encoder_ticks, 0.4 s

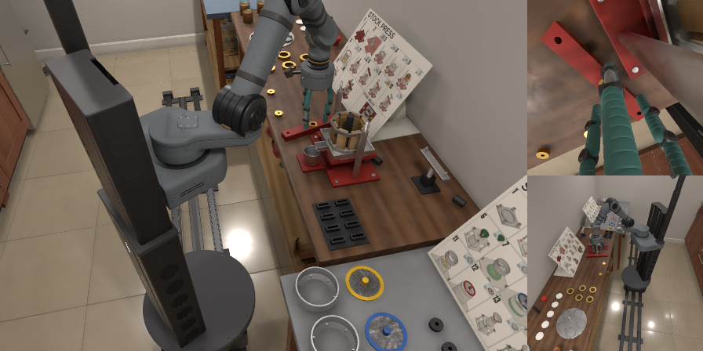R joints 32 -46 34 109 -12 44 15, 538 2 858, -1 0 -100, -21 -98 1, 70. Torso joints 722. Base. Camera -219 -708 1648, 42 55 -72, 79 -62 -1
2412,1525,2432,3288,1917,2549,2217,70,722,0,0,2048

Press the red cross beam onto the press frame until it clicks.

2417,1519,2443,3298,1925,2517,2227,70,722,0,0,2048
